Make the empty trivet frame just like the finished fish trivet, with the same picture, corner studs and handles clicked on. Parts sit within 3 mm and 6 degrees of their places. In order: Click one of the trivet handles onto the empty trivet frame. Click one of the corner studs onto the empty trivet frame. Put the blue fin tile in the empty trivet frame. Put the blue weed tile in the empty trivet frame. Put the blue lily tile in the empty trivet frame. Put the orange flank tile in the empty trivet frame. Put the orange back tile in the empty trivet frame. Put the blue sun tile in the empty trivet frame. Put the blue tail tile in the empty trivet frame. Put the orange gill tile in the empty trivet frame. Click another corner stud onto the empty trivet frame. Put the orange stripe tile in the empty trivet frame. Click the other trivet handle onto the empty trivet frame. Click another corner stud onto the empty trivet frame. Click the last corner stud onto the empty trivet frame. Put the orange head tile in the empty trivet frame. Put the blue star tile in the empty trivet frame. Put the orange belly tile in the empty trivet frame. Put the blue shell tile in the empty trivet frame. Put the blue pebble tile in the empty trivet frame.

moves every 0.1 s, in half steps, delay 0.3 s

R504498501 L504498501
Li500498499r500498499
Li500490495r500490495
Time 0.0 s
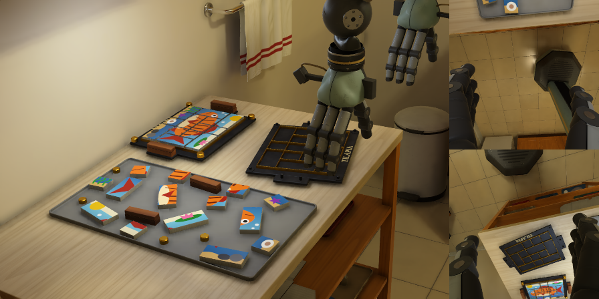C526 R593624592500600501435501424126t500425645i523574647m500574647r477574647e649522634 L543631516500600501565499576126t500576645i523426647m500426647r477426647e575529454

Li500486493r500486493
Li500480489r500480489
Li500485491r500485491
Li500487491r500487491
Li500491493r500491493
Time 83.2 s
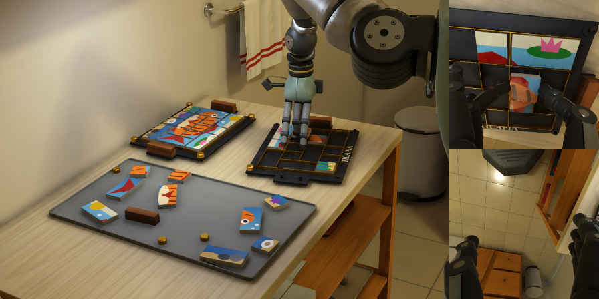C526 R623641598501600500403501525126t500425645i523574647m500574647r477574647e685539566 L537682643499600499531501595036t500528645i523413641m500475646r477422645e516556592

hold
L498504498500500498500
L496510497502500498500
L497510495502500498500
L499506496502500498500
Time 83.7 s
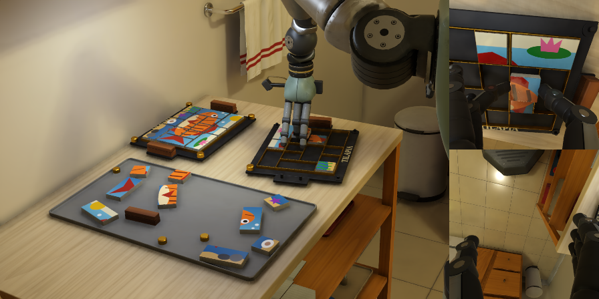C526 R623641598501600500403501525126t500425645i523574647m500574647r477574647e685539566 L537682643499600499531501595036t500528645i523413641m500475646r477422645e516556592

hold
L500500498
hold
hold
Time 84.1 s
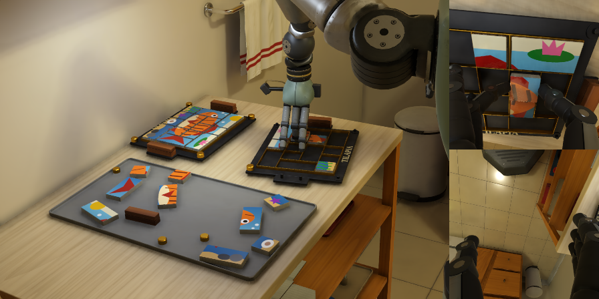C526 R623641598501600500403501525126t500425645i523574647m500574647r477574647e685539566 L536684643501600500531499595036t500528645i523413641m500475646r477422645e514557592

hold
Lt500496499m500506499
L503498496t500501500m500501500
Lm500499500
Lt500501500
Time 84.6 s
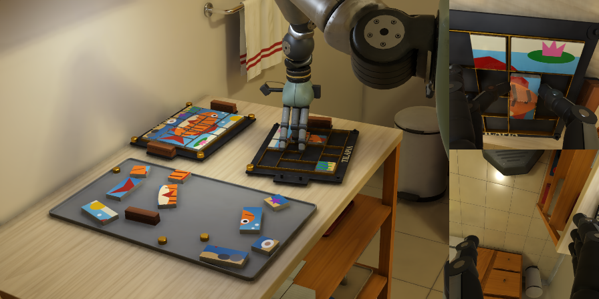C526 R623641598501600500403501525126t500425645i523574647m500574647r477574647e685539566 L536684643501600501531499595036t500528645i523413641m500475646r477422645e514557592

Lt500501500m500499500
L500496498
L500482498t500505500i500499499m500495500r500498499
L499468496t500508500i500492494m500491500r500488494
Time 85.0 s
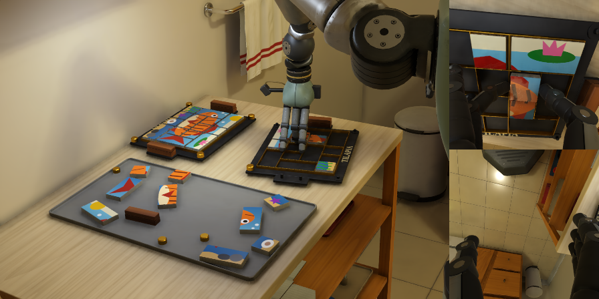C526 R623641598501600500403501525126t500425645i523574647m500574647r477574647e685539566 L536685643501600501531499595040t500530645i523413641m500473646r477422645e514558592

L492462490t500508500i500491494m500491500r500483491
L481464484500502500500i500489492r500484490
L463476472500506500500i500491493r500488491
L441492458500508500500i500494494r500491493
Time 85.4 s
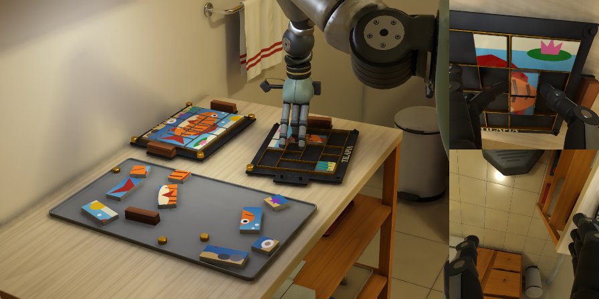C526 R623641598501600500403501525126t500425645i523574647m500574647r477574647e685539566 L536680643501600501531499595050t500535645i523410639m500467647r477416642e513554589

L419498445500510500500
L405498436500512500500i500497497r500496497
L400498429498512502500i500498498
L400498429498512502500
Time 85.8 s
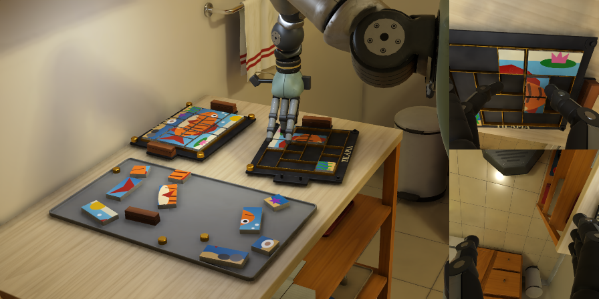C526 R623641598501600500403501525126t500425645i523574647m500574647r477574647e685539566 L525677636501600501536499593058t500538645i523400632m500463646r477400631e504553579

L401498432500512502500
L398500429500512500500e482484446
L398500429498512500500i500497498
L398498429498510502500
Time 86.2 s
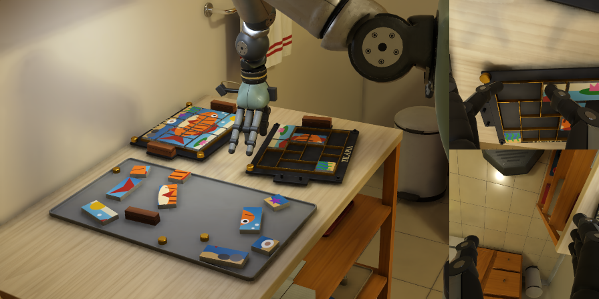C526 R623641598501600500403501525126t500425645i523574647m500574647r477574647e685539566 L503677622501600500544500590058t500539645i523402633m500463646r477398630e493551563

L399498431500510502500i500496496
L397498431500512502500i500497497
L398498429500512502500
L398498429500512500500
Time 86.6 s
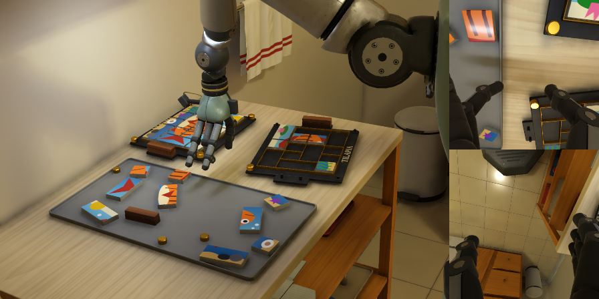C526 R623641598501600500403501525126t500425645i523574647m500574647r477574647e686539566 L480677607500600500552500585058t500539645i523400632m500463646r477398630e492547554

L401500432500512500500i500499499
L401500434500512502500
L399500433500510502500
L401498432500510500500
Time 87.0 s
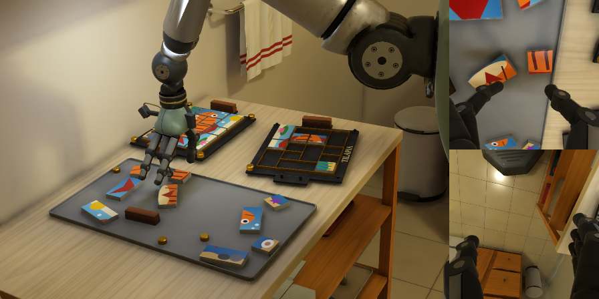C526 R623641598501600500403501525126t500425645i523574647m500574647r477574647e686539566 L460677594500600499559500581058t500539645i523398630m500463646r477398630e491546550

L409498435500512500500
L419500445500512502500
L435506457500510502500
L454512466502508502500
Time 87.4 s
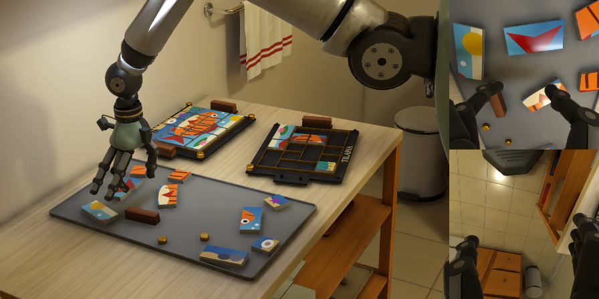C526 R623641598501600500403501525126t500425645i523574647m500574647r477574647e686539566 L435677577500600499567501574058t500539645i523398629m500463646r477398630e487552547

L474514479
L486510487500502502500
L495504495
hold
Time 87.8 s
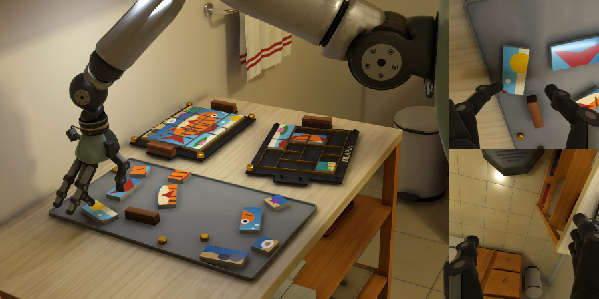C526 R623641598501600500403501525126t500425645i523574647m500574647r477574647e686539566 L422678569499600499572501569058t500539645i523397629m500463646r477398630e484557546

hold
L503498496
L501502496t500498500m500502500
L498516498500502500500t500495500m500505500
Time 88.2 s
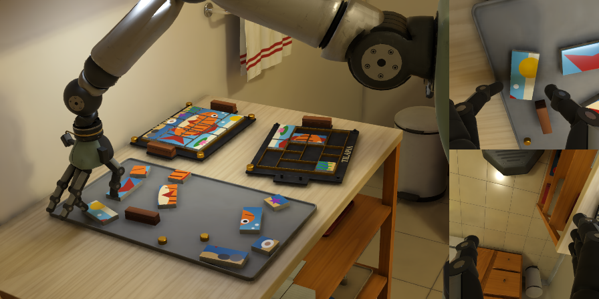C526 R623641598501600500403501525126t500425645i523574647m500574647r477574647e686539566 L420680568498600499573502569058t500539645i523397629m500463646r477398630e483559546

L496528499t500492500m500508500
L496526499502502500500t500489500m500511500
L498518500502502500500t500495500m500504500
L500508498t500496500i500502502m500506499r500501500
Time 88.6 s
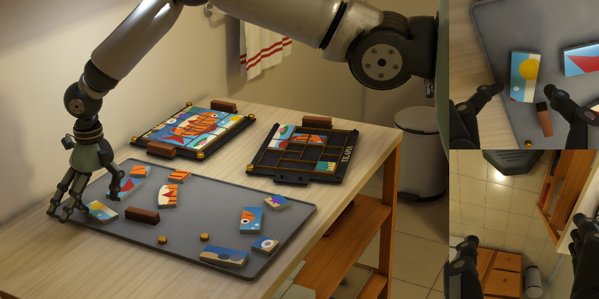C526 R623641598501600500403501525126t500425645i523574647m500574647r477574647e686539566 L420684568499600498573502568051t500535645i523397629m500467647r477398630e482562547

L502504498t500494499i500505504m500510498r500504503
Lt500492498i500506505m500513497r500507505
Li500506505r500506505
Lt500491498i500506505m500513497r500504503
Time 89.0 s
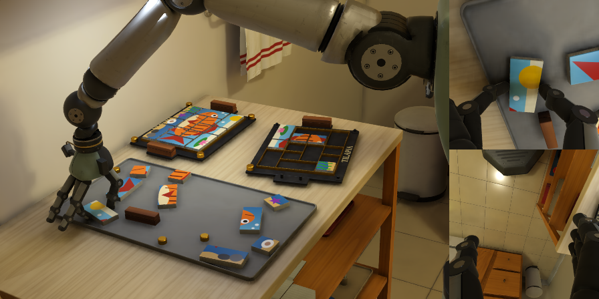C526 R623641598501600500403501525126t500425645i523574647m500574647r477574647e686539566 L419687568499600499574502567038t500529645i523399630m500473646r477401633e481565547

Li500507505r500502501
Li500507505r500502501
Li500507504m500512497r500503502
L501496496i500507504r500505503
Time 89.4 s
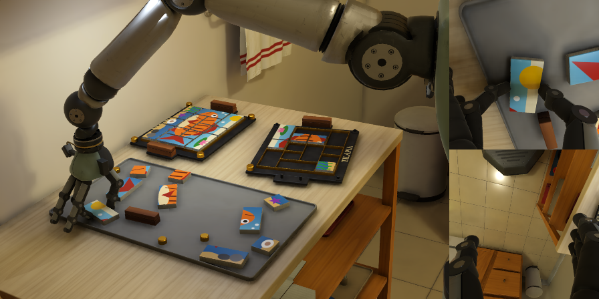C526 R623641598501600500403501525126t500425645i523574647m500574647r477574647e686539566 L419687568499600499574502567036t500529644i523407637m500475646r477409639e481565547

L501484496i500507504
L503468496i500507504
L512456502500494500500i500507503r500503501
L523452509500488500500
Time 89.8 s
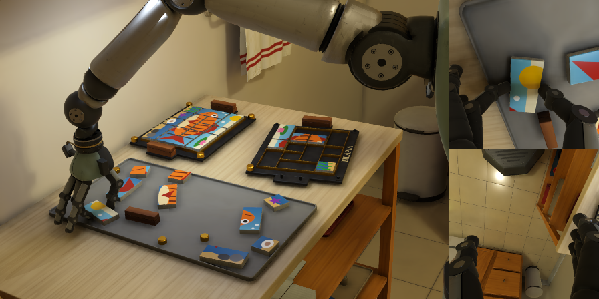C526 R623641598501600500403501525126t500425645i523574647m500574647r477574647e686539566 L419686568499600499574502567036t500528645i523415642m500475646r477414642e482564547

L543466519500474500500i500503501r500503501
L565486531500460500500r500504502
L589496544498450500500r500505502
L604498551498442500500
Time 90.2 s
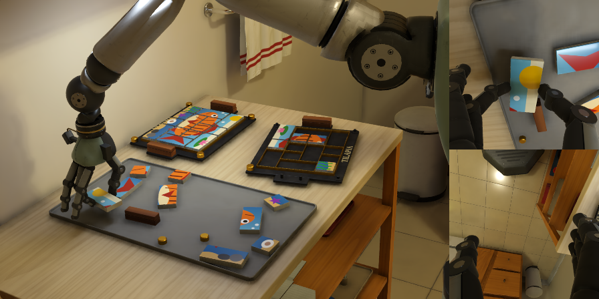C526 R623641598501600500403501525126t500425645i523574647m500574647r477574647e686539566 L422678570498600499569502572036t500528645i523422645m500474646r477417643e484558546

L608496554500438500500
L610496554500436500500e499494485
L608496552500438500500
L610496554500438498500
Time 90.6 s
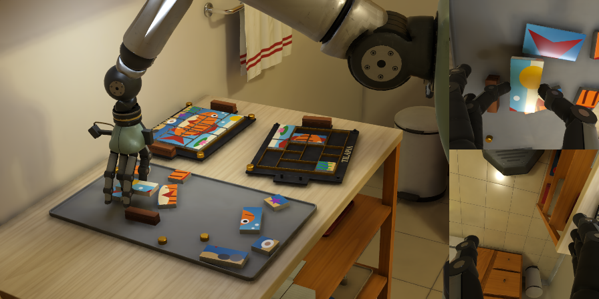C526 R623641598501600500403501525126t500425645i523574647m500574647r477574647e686539566 L442678580499600498535502594036t500528645i523422645m500474646r477422645e487550545

L608496554498438500500
L608496554498438500500
L610498554500436500500
L609496556500436500500
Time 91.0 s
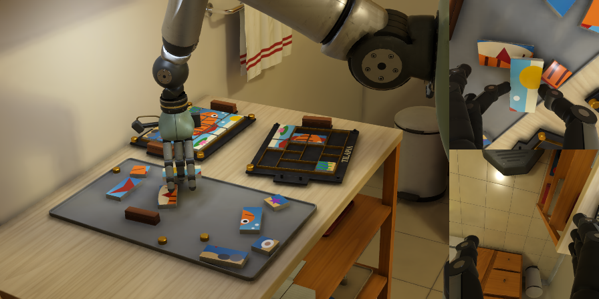C526 R623641598501600500403501525126t500425645i523574647m500574647r477574647e685539566 L469677594500600498482502598036t500528645i523422645m500474646r477423645e486551543

L608496554500436500500
L608496554500436500500
L600498550500436500500
L587498546500438500500
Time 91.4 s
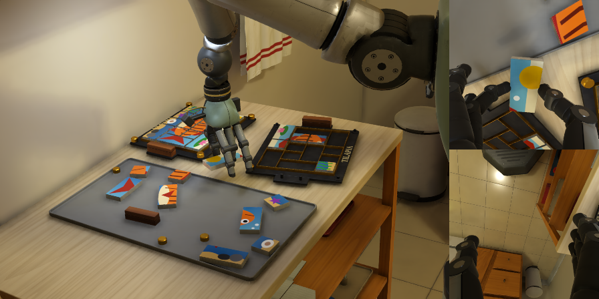C526 R623641598501600500403501525126t500425645i523574647m500574647r477574647e685539566 L490677605501600499443502582036t500528645i523422645m500474646r477423645e484557546

L561502530500454500500e493584533
L541506518500466500500e499556526
L530508512502474500500e509518528
L522510511502482500500e511490527
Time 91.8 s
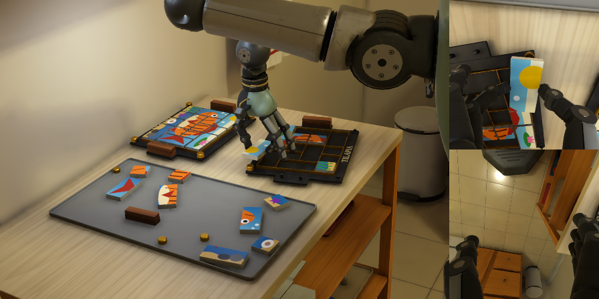C526 R623641598501600500403501525126t500425645i523574647m500574647r477574647e685539566 L512678616502600499411502546036t500528645i523422645m500474646r477423645e480578556

L519510506500488500500e513480525
L512504502e507486514
Le503492505
L502496498502500498500
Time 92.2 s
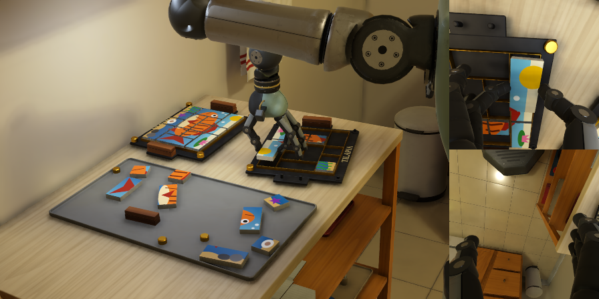C526 R623641598501600500403501525126t500425645i523574647m500574647r477574647e685539566 L517681619501600499405501531036t500528645i523422645m500474646r477423645e482579561

hold
hold
hold
hold
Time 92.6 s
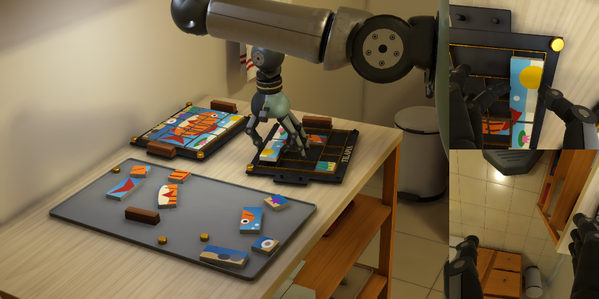C526 R623641598501600500403501525126t500425645i523574647m500574647r477574647e685539566 L517681619502600500405502531036t500528645i523422645m500474646r477423645e482579561

hold
hold
L499496496
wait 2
L499504496502500502500
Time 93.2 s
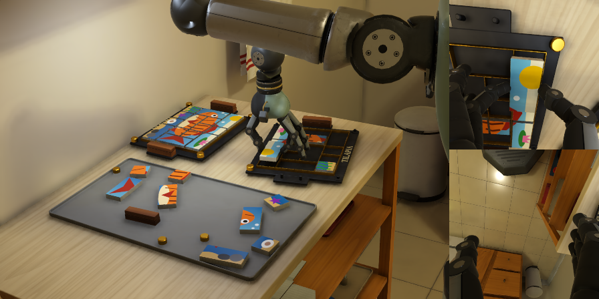C526 R623641598501600500403501525126t500425645i523574647m500574647r477574647e685539566 L517681619502600500405502531036t500528645i523422645m500474646r477423645e482579561

L499512496501500504500
L499512496501500504500
L498506498
L498502498
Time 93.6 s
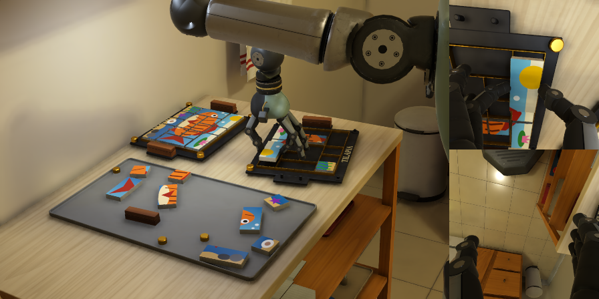C526 R623641598501600500403501525126t500425645i523574647m500574647r477574647e685539566 L517683619501600500405501531036t500528645i523422645m500474646r477423645e483579562

hold
hold
L501500496
hold
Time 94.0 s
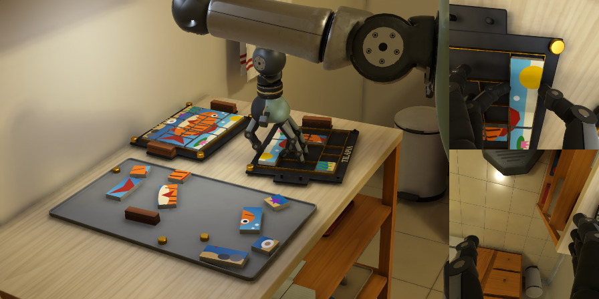C526 R623641598501600500403501525126t500425645i523574647m500574647r477574647e685539566 L517684619500600500405499531036t500528645i523422645m500474646r477423645e483579562

L501500496500500502500
hold
hold
L499502496t500494499m500510498
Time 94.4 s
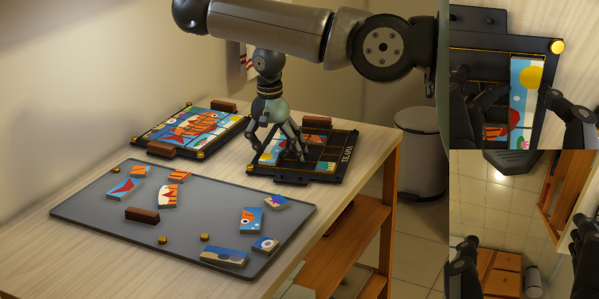C526 R623641598501600500403501525126t500425645i523574647m500574647r477574647e685539566 L517684619500600500405500531036t500528645i523422645m500475646r477423645e483579562

Lt500498499m500503499
Lt500501500m500499500
hold
L501502496m500499501
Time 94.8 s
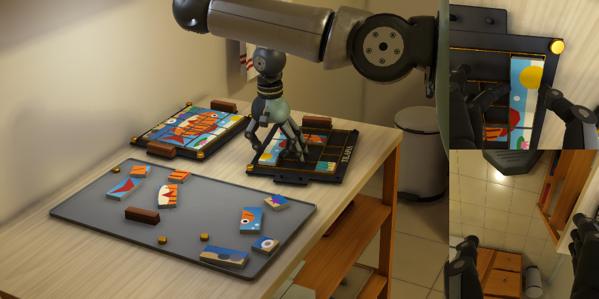C526 R623641598501600500403501525126t500425645i523574647m500574647r477574647e685539566 L517684619499600500405499531036t500529645i523422645m500475646r477423645e483578563

L501500496t500501500m500498501
L501486496t500503500m500496501
L499470496t500507500i500492496m500490501r500492496
L491462492t500509500i500486493m500489500r500486492e495490485
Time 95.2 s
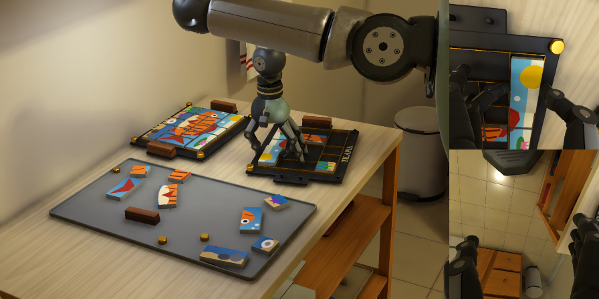C526 R623641598501600500403501525126t500425645i523574647m500574647r477574647e685539566 L516684619499600500405499531039t500531645i523422645m500474646r477423645e483578563

L480464488500502500500t500506500i500486492m500492500r500486492e498470481
L458476484i500487491r500487492e499456475
L437490477500504500500i500488491m500499500r500490494e500456469
L416498471500506500500t500501500r500492494e501450464
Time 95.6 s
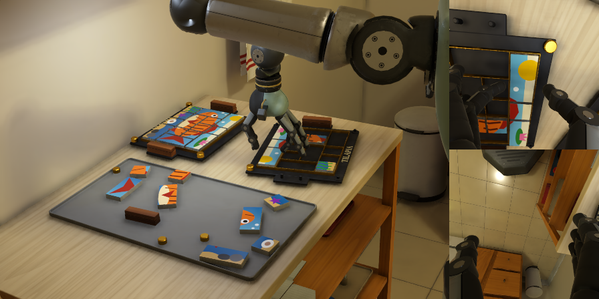C526 R623641598501600500403501525126t500425645i523574647m500574647r477574647e685539566 L514678618499600500405499531056t500538645i523410639m500464646r477411639e482575559

L399500466498506498500i500494495r500494495
L391498462498506498500
L393498463500506500500
L393498465500506500500
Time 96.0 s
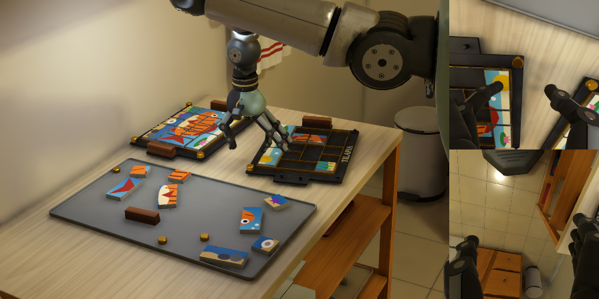C526 R623641598501600500403501525126t500425645i523574647m500574647r477574647e685539566 L496677613500600500406500535058t500539645i523399630m500463646r477400632e483564551

L395498465500506500500r500499499
L393500465500506500500
L394498467500506500500
L395498465500508500500
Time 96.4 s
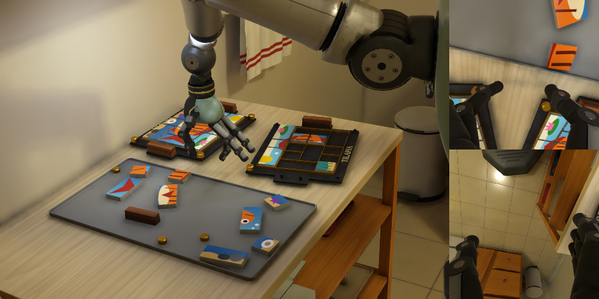C526 R623641598501600500403501525126t500425645i523574647m500574647r477574647e685539566 L475677607501600500408501539058t500539645i523398629m500463646r477398630e483559547

L397500465500508500500
L404500469500506500500
L416500473500506500500
L433504477
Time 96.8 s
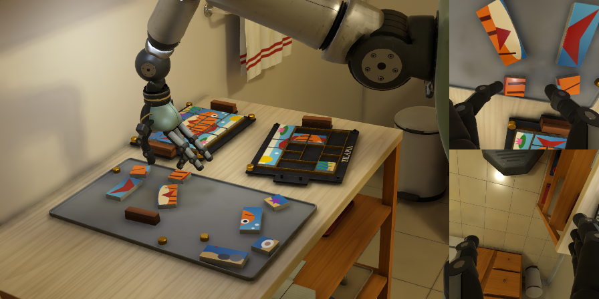C526 R623641598501600500403501525126t500425645i523574647m500574647r477574647e686539566 L448677599501600499411502545058t500539645i523398629m500463646r477398629e483559546

L451508482502504500500
L470510488
L485510493
L494506497500500502500
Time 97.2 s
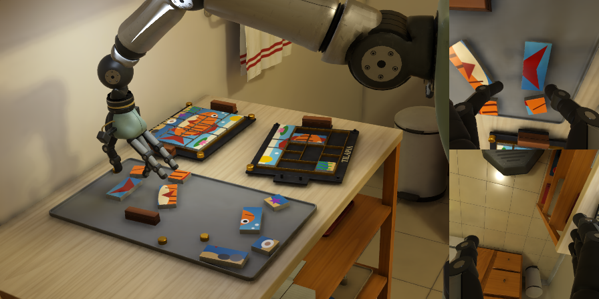C526 R623641598501600500403501525126t500425645i523574647m500574647r477574647e686539566 L433678595502600499412502548058t500539645i523398629m500463646r477398629e482563548

hold
hold
hold
hold
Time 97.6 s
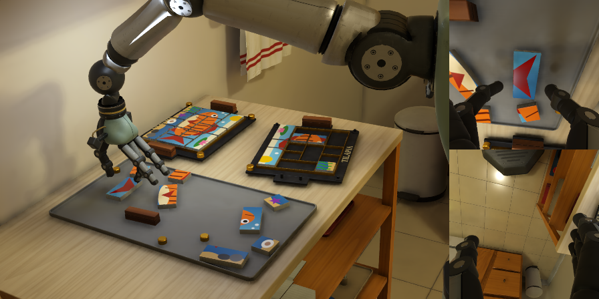C526 R623641598501600500403501525126t500425645i523574647m500574647r477574647e686539566 L430680594501600499413502549058t500539645i523398629m500463646r477398629e481566550

L499514494t500498500m500502500
L499532494t500495500m500505500
L499532494500498500500t500491500m500508500
L499520496t500489500m500511500
L501508496t500495500m500504500
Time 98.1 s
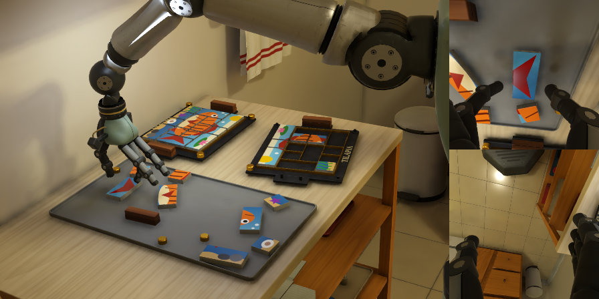C526 R623641598501600500403501525126t500425645i523574647m500574647r477574647e686539566 L430681593501600499413501549058t500539645i523398629m500463646r477398629e481567550

L503502496t500496499i500502502m500506499r500502502
Lt500493498i500504504m500511497r500506505
Lt500491498i500506505m500514497
Li500506505m500512497r500506505
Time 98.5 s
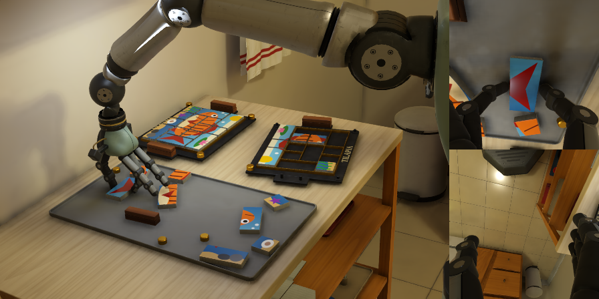C526 R623641598501600500403501525126t500425645i523574647m500574647r477574647e686539566 L429687593501600499412502548040t500530645i523398629m500472647r477398629e480571551

Lt500491498i500506505r500506505
L503498496i500506505m500512497r500507505
Li500507505r500507505
Lr500507504
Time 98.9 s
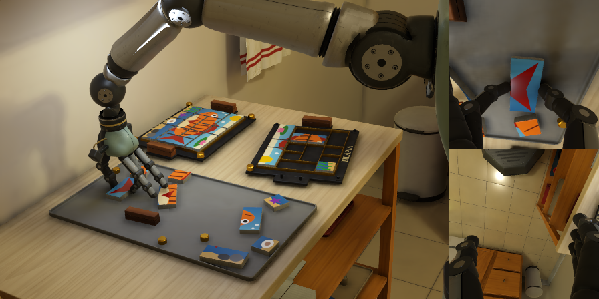C526 R623641598501600500403501525126t500425645i523574647m500574647r477574647e686539566 L429687593501600499412501548036t500528644i523404634m500475646r477404634e480571551

Lr500507504
Li500504502r500506504
L503498496i500504502r500507504
Li500504502r500506503
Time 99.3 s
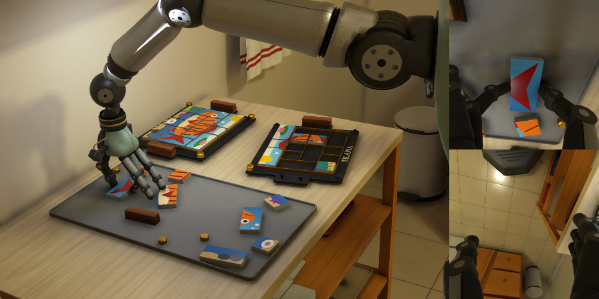C526 R623641598501600500403501525126t500425645i523574647m500574647r477574647e686539566 L429687593501600499412502548036t500528644i523411640m500475646r477412640e480571550

Li500505502r500504502
Li500505502r500505502
Li500505502r500506503
L500490498i500504502
L500476498r500507504
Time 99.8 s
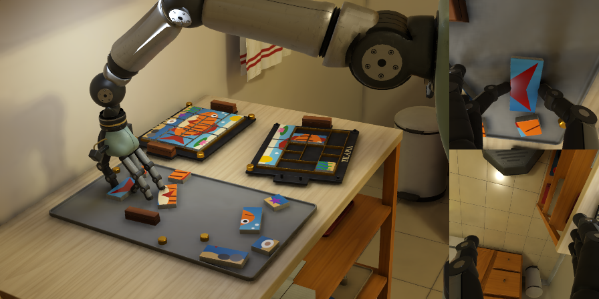C526 R623641598501600500403501525126t500425645i523574647m500574647r477574647e686539566 L430687593502600499412502548036t500528644i523418643m500474646r477414641e480571551

L508462500502502500500
L518454503502504500500r500504502
L534458513500510500500
L558476526500520500500
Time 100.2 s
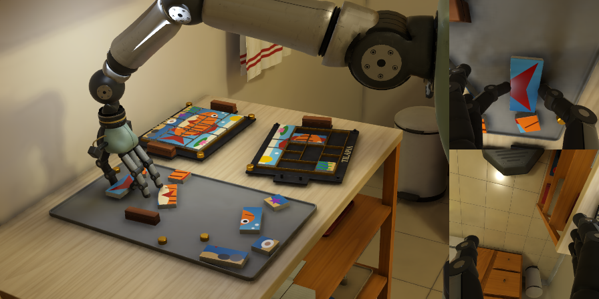C526 R623641598501600500403501525126t500425645i523574647m500574647r477574647e686539566 L430683593502600499413502549036t500528644i523422645m500474646r477420644e481568550

L580494538500528500500
L601498548500534500500
L612496555500536500500
L615496555500538500500
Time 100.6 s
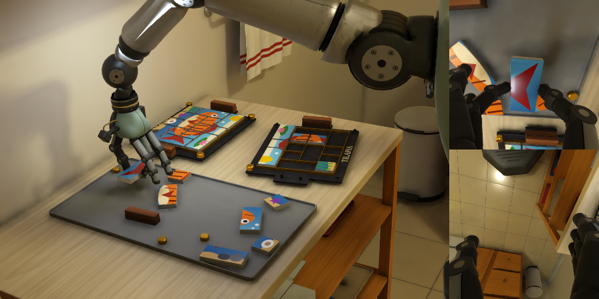C526 R623641598501600500403501525126t500425645i523574647m500574647r477574647e686539566 L439678597501600499418502558036t500528644i523422645m500474646r477422645e483562549

L615496555500538500500
L612496555500536500500
L615496555502538500500
L614496555502538500500e523502551
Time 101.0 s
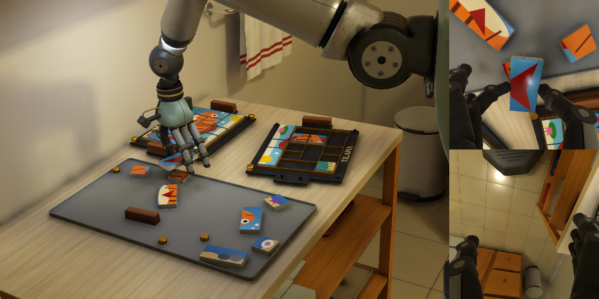C526 R623641598501600500403501525126t500425645i523574647m500574647r477574647e686539566 L466678612501600498440502580036t500528644i523422645m500474646r477422645e486558555

L614496555500538500500e530500563
L614496555500536500500e539498569
L613494557502536498500
L613494557502536498500
